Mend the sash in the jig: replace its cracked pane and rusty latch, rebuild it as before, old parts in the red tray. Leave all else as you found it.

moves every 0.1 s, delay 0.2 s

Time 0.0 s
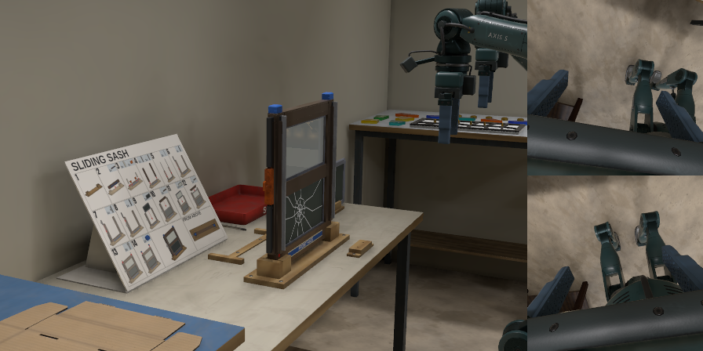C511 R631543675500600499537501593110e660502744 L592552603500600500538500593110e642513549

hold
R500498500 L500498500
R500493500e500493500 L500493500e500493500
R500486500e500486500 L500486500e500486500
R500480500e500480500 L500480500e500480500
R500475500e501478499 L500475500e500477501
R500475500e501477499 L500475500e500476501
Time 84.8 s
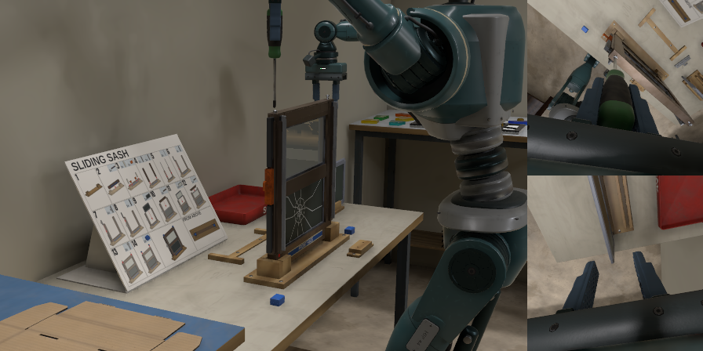C511 R545558769500600500411500545044e617503747 L507505627500600500509500600029e508462553

L500500501500560500500e489513504
L500500501500560499500
L501500501499561499500e491512506
L501501501500561500500
L501500501500560500500e493509504
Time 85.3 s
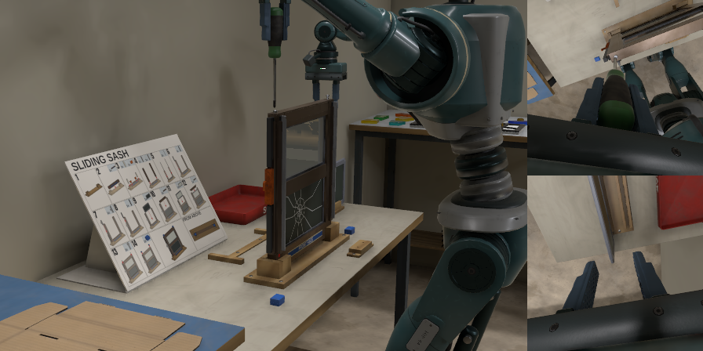C511 R545557769500600500411500545044e617503747 L507505627500600500593500537029e502469555

L501500501500560500500e497503502
L501500500500561500500e501498501
L501500500499561500500e500500500
L501499500499560499500e501499500
L501500500500560499500e500501500
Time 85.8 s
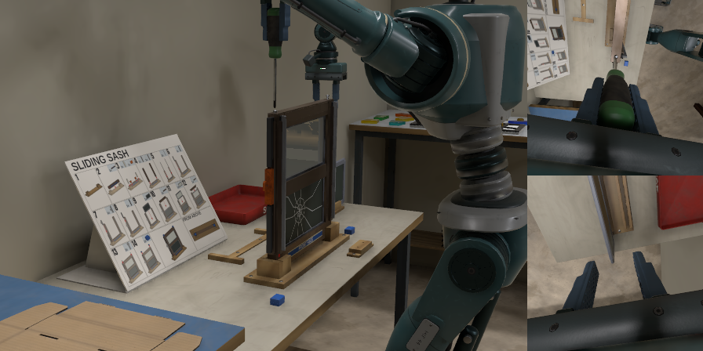C511 R545558769500600500411500545044e617503747 L507505628500600500575500434029e499473557

L501500500500560499500e500500498
L500500499500561500500e499501500
L500500499500561500500e500500499
L500502499500560500500e500501498
L501504499500556499500e499502498
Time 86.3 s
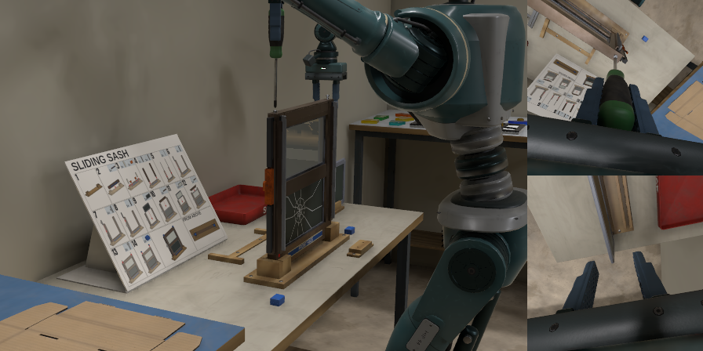C511 R545557769500600500411500545044e617503747 L508505628500600500476500403029e499473557

L501507499500536499500e498504498
L500508500500511500500e499503498
L500506501500479500500e502497497
L500505501500453500500e506491496
L499505501501441500500e508489495
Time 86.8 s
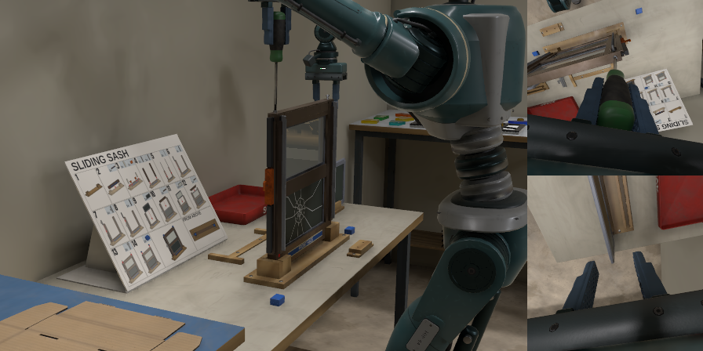C511 R546558769500600500411500545044e617503747 L508507627500600500417500444029e499474556

L499505501501439500500e509489495
L498505501500438500500e510488496
L498505501500438500500e510487497
L498505501500438500500e511487497
L498505500500438500500e511487497
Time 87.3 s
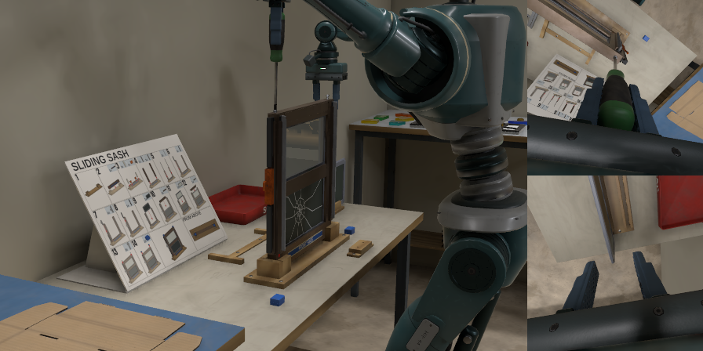C511 R546558769500600500411500545044e617503747 L508507628500600500498500400029e503468554

L498505500500438501500e508491498
L498505500500438501500e508490498
L498505500500438500500e512488499
L498504499500438500500e514486499
L498504499500438500500e511489499
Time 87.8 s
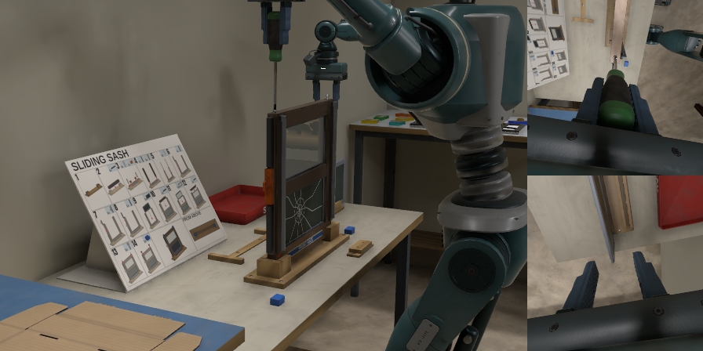C511 R546558769500600500411500545044e617503747 L508507628500600500588500452029e509461553

L498504499500438501500e506494499
L499504499500438501500e502499500
L499504499500438500500e500501500
L499504499500439500500e501499500
L499504499500438500500e500500500
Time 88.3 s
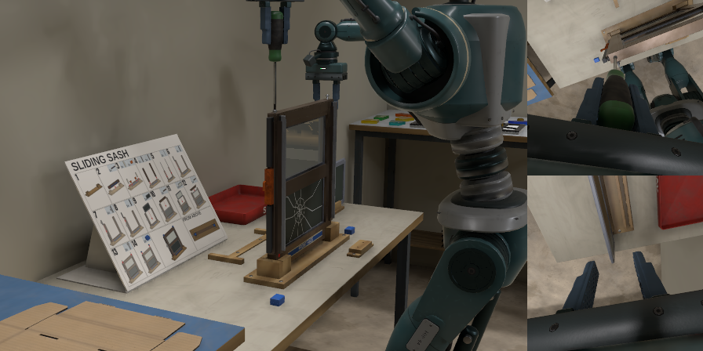C511 R546558769500600500411500545044e617503747 L507507628500600501582500557029e513457553

L500504499500438500500e499501500
L499504499500438500500e499501499
L499504499500438500500e498501500
L500504499500442500500e501499500
L500504500500463500500
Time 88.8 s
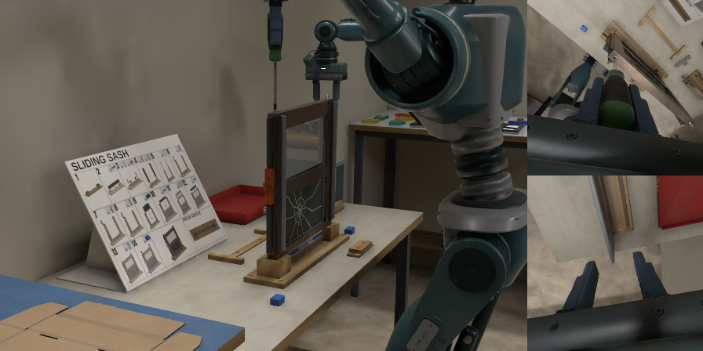C511 R546558769500600500411500545044e617503747 L507507627500600500488500599029e514456552

L500505500500485500500
L499505500500496500500
hold
L499504500
L499499500
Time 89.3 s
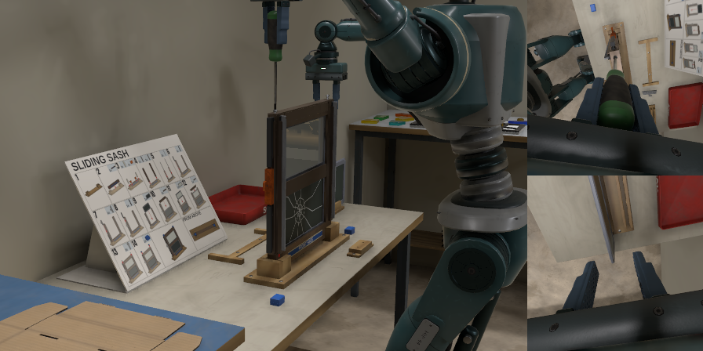C511 R546558769500600500411500545044e617503747 L508507627500600500438500579029e515456552

L499494500499503500500
L499493500500524500500
L500495500500546500500e489510501
L499499500500557500500e486513501
L499500501499560500500
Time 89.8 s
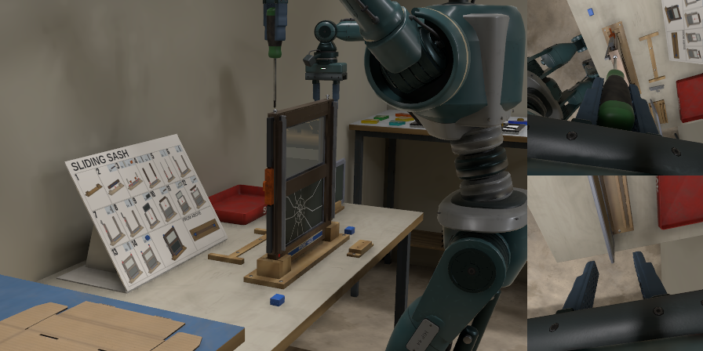C511 R546558769500600500411500545044e617503747 L507505627500600500457500590029e514457552

L500500501499561500500e485515503
L500500501500561499500
L500500501500560499500e488514503
L500501501500560499500
L501500501499561500500e490512505
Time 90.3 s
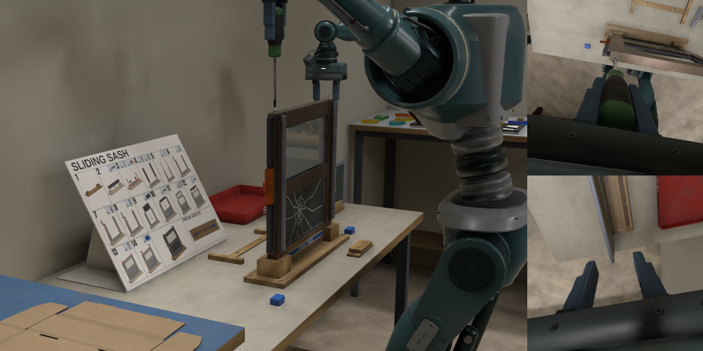C511 R546558769500600500411500545044e617503747 L507505627500600500551500586029e506464553

L500500501500561500500
L501500501500561500500e491512506
L501500501500560499500
L501500501499560500500e497504503
L501500501500560500500e500500501
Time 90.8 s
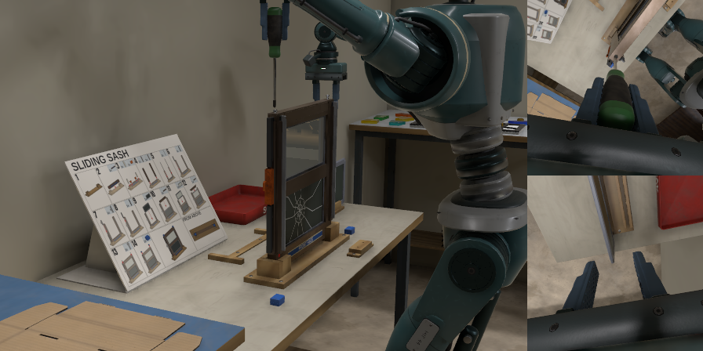C511 R546558769500600500411500545044e617503747 L507505627500600500600500494029e500472556

L502500500500561500500e501498500
L501500500500561499500e501499499
L500500500500560499500e500500500
L501500500500560500500e501499499
L501500499500561500500e499502500
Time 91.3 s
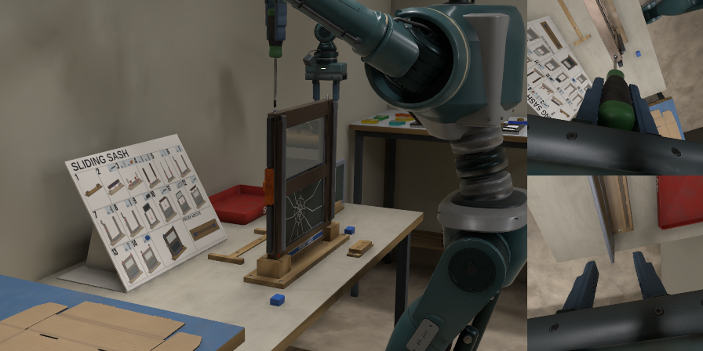C511 R546558769500600500411500545044e617503747 L507505628500600500540500409029e499473557

L501500499500561500500e500501500
L500501499500560500500e499502500
L500504499500556500500e500500498
L500507499500536499500e499501498
L500509500500510499500e500501498
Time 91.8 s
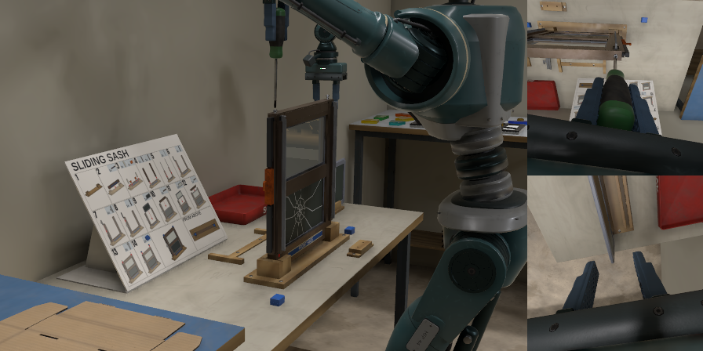C511 R546558769500600500411500545044e617503747 L508505627500600500430500429029e499473557

L500507501500479500500e503497498
L500505501500454500500e506492497
L499505501500441500500e508489496
L498505501501438500500e509488496
L498505501501438500500e510488496
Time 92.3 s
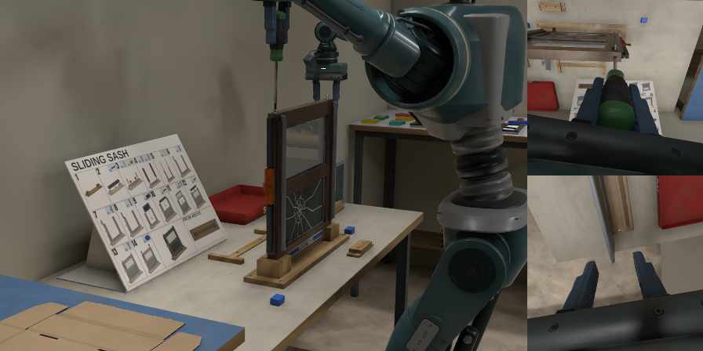C511 R546558769500600500411500545044e617503747 L508507627500600500446500416029e501471555

L498505501500438500500e510487497
L498505501500438500500e511487498
L498505501500439501500
L498505500500438501500
L498505500500438500500
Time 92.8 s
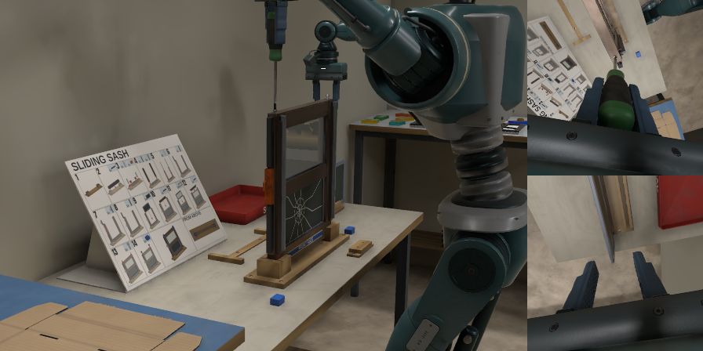C511 R546558769500600500411500545044e617503747 L507507628500600500551500414029e506464554

L498505499500438500500e512487498
L498505499500438501500e515484499
L498505499500438501500e510490499
L498505499500439500500e504496500
L498505499500438500500e502499500
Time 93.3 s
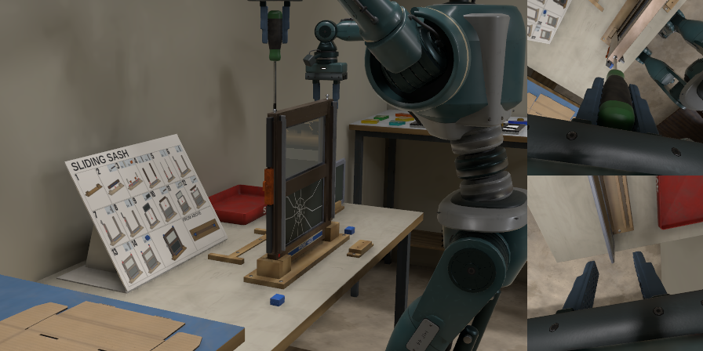C511 R546557769500600500411500545044e617503747 L507507628500600500600500505029e512458553

L499505499500438501500e500501500
L499505499499438501500e497503500
L499505499500438500500e498502499
L499505498500438500500e500500499
L500505498500438500500e500500499
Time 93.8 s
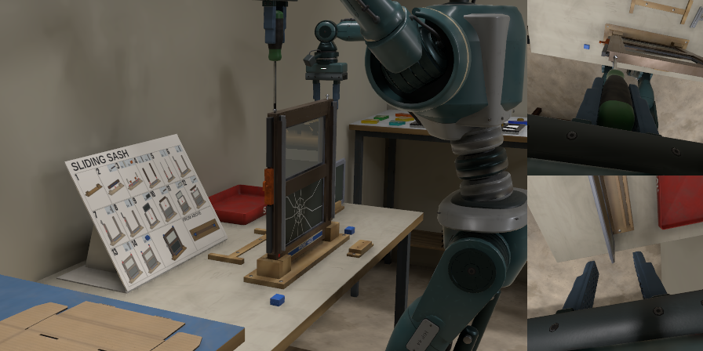C511 R546558769500600500411500545044e617503747 L507507627500600500541500591029e513457553

L500505499500438500500e499501500
L500505500500442500500e497503500
L499505500499463500500e496504501
L499505500499485500500e497503500
L499505499500496500500
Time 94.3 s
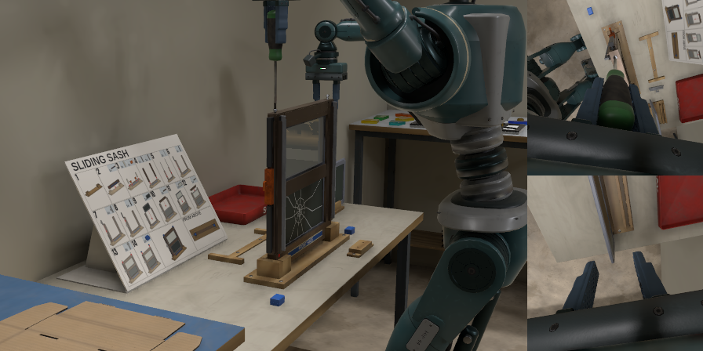C511 R546558769500600500411500545044e617503747 L507507627500600500442500582029e513457552

hold
hold
L499499500
L499494500499504500500
L499493500499524500500
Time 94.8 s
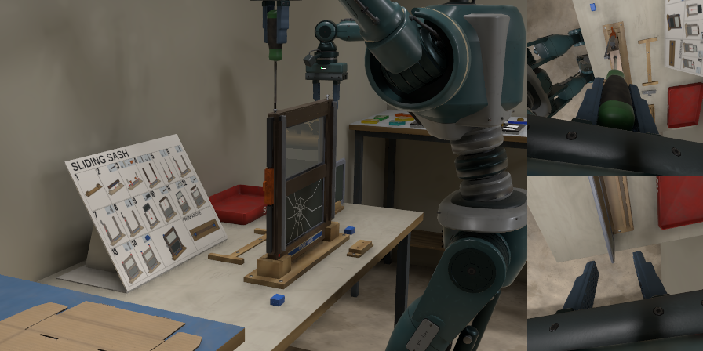C511 R546558769500600500411500545044e617503747 L507507627500600501438500578029e513457552

L500496501500546500500
L499499501500557500500e486513502
L499500501500560500500
L500500501499560500500e488513503
L500500501499561499500
